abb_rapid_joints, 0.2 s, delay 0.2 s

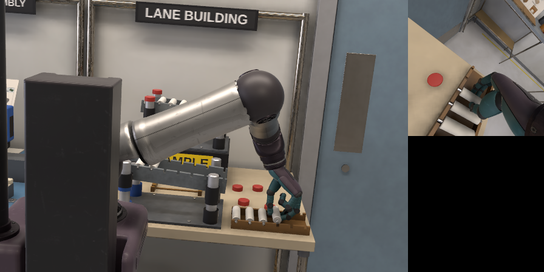R joints 93 63 67 94 -86 67 92, 375 -427 895, 1 26 -96, -6 -96 -26, 17, tips 15 31 124, 24 63 126, 7 64 125, -10 40 61, -21 40 55. Torso joints 681. Camera -931 -210 1408, 97 -1 -23, 1 -100 7
MoveAbsJ [93.1,62.8,67.3,93.7,-85.8,67.1,92.0], vmax, fine, tool0;
g_MoveTo 17.3;
Set_thumb [14.9,31.2,124.0];
Set_index [24.1,63.4,125.5];
Set_middle [6.6,63.6,124.9];
Set_ring [-10.1,39.8,61.1];
Set_little [-21.0,39.8,54.9];
Set_torso [681.1];

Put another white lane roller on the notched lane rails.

MoveAbsJ [95.3,54.2,76.7,95.8,-76.4,75.0,90.5], vmax, fine, tool0;
g_MoveTo 2.7;
Set_thumb [15.7,41.5,121.7];
Set_index [23.3,57.9,124.2];
Set_middle [6.4,58.1,123.4];
Set_ring [-10.1,40.8,58.1];
Set_little [-21.4,41.3,52.4];
